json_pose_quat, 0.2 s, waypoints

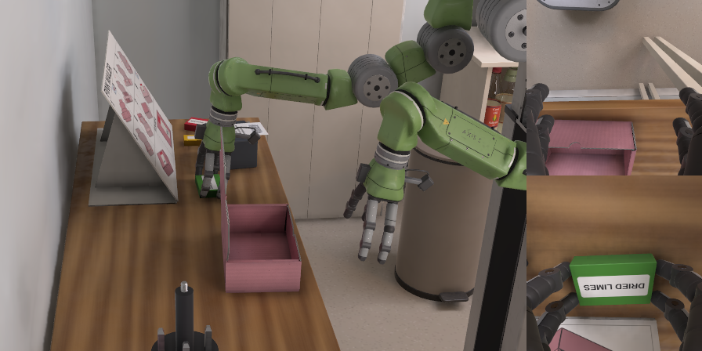R 573 -181 18, 18 2 -98, -11 99 0, 79, tips 18 -48 147, 18 47 146, -18 47 147, -18 -46 147. L 295 186 98, 21 0 -98, -1 100 0, 126, tips 18 74 147, 18 -74 147, -18 -74 147, -18 74 147. Base. Camera 612 1482 866, -9 -89 -45, -100 8 3
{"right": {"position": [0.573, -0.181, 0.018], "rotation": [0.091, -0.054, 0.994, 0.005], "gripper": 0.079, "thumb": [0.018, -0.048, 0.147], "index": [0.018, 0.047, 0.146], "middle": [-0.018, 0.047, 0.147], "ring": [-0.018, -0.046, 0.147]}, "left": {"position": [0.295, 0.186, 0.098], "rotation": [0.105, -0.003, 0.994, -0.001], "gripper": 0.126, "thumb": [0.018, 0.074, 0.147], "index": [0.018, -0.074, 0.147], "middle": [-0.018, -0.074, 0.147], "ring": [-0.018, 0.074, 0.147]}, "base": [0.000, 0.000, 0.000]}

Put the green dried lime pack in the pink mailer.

{"right": {"gripper": 0.063, "index": [0.018, 0.040, 0.146], "middle": [-0.018, 0.041, 0.147], "ring": [-0.018, -0.040, 0.147]}, "left": {"rotation": [0.105, -0.003, 0.994, 0.000], "thumb": [0.018, 0.073, 0.147]}}
